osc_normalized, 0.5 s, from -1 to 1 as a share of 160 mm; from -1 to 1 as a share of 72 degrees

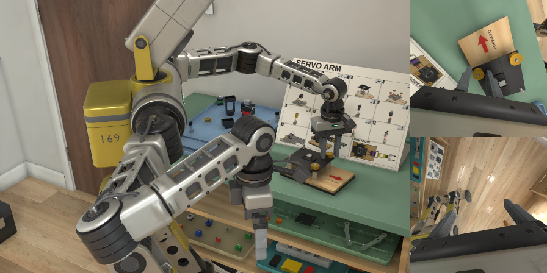R 220 -409 249, 0 0 -100, 0 -100 0, 110. L 547 153 72, 0 0 -100, -100 -9 0, 32. Base. Camera 90 -1194 876, 5 88 -46, 99 -9 -6

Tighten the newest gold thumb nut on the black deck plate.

[0.000, 0.000, 0.000, 0.000, 0.000, 0.000, -1.00, -0.001, -0.001, 0.002, 0.002, -0.004, 0.789, 0.42, 0.000, 0.000, 0.000]
